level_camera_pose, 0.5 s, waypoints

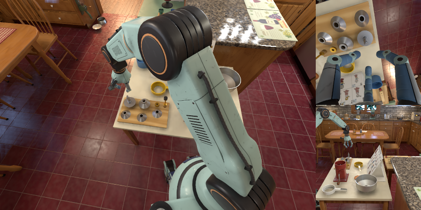R -191 589 439, -8 99 8, -61 -11 79, 45, tips 0 -30 147, 26 15 147, -26 15 147. Base. Camera 795, 0 88 47, 100 0 0
R452647360492599508439489579045t500500500i500500500m500500500 B500500500

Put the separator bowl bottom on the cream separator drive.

R452663360500600500427500569045
